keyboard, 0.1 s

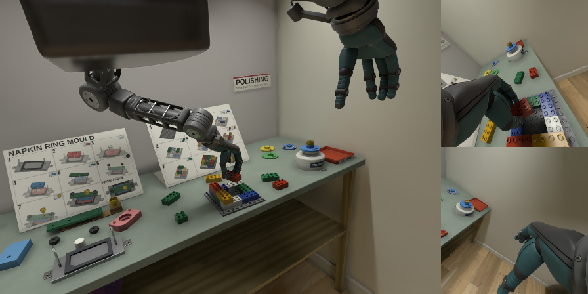R 261 76 452, 0 100 0, 87 0 50, 96, tips 15 -12 123, 21 106 124, 4 106 125, -13 107 122. L 6 339 728, 0 100 0, -71 0 -70, 27, tips 15 -25 124, 23 -67 125, 7 -67 125, -10 -42 56. Base. Camera 430, -3 32 95, 100 9 0

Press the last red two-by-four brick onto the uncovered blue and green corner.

L> d13 f1 s5 e4 x15
